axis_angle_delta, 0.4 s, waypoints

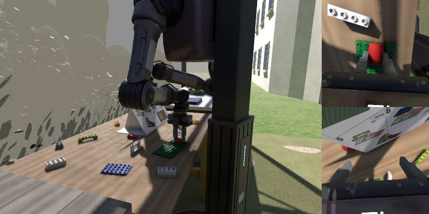R 374 -20 904, 0 0 -100, 0 -100 0, 110. L 143 -11 768, 0 -1 -100, -98 -18 0, 30. Base. Camera -422 714 1106, 68 -71 -19, -73 -69 -1

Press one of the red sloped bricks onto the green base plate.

right position: 0.1 0.0 0.0
left position: 0.0 0.1 -0.7; rotation: 0.77 0.59 -0.26 0.5; gripper: 0.1
